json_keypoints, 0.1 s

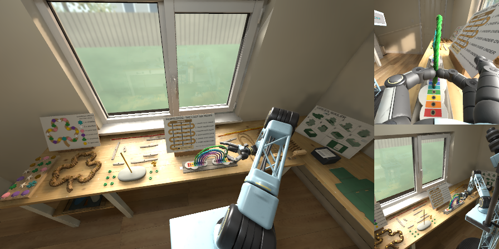R 544 -217 103, 4 100 -5, 100 -4 0, 0, tips 0 -14 158, 30 97 176, 0 8 160, -30 104 172. Base. Camera 24 187 906, 75 -14 -65, -19 -98 0
{"arm": {"points": [538.6, -336.7, 108.7, 533.6, -216.5, 103.2, 553.6, -217.3, 103.1], "thumb": [0.0, -14.3, 158.3], "index": [30.3, 96.7, 175.7], "middle": [0.0, 8.5, 160.4], "ring": [-30.3, 104.5, 172.1]}, "base": [0.0, 0.0, 0.000]}

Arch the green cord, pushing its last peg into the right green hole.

{"arm": {"points": [537.4, -335.7, 103.1, 532.9, -215.4, 99.1, 552.9, -216.3, 99.2], "thumb": [0.0, 1.7, 148.3], "index": [30.3, 93.7, 176.7], "middle": [0.0, -15.5, 143.4], "ring": [-30.3, 100.5, 174.1]}}
